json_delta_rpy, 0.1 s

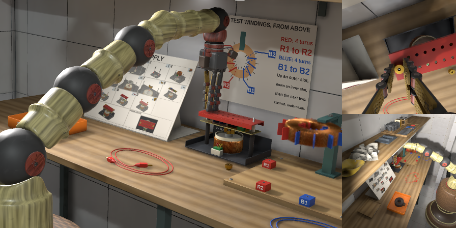R 839 54 146, -1 0 -100, -28 -96 1, 19. Base. Camera -681 -995 585, 76 60 -25, 63 -77 6

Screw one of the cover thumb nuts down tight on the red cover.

{"arm": {"position": {"x": -0.3, "y": 0.3, "z": -0.4}, "rotation": {"roll": -0.1, "pitch": 0.1, "yaw": -11.4}, "grip": 0.07}}
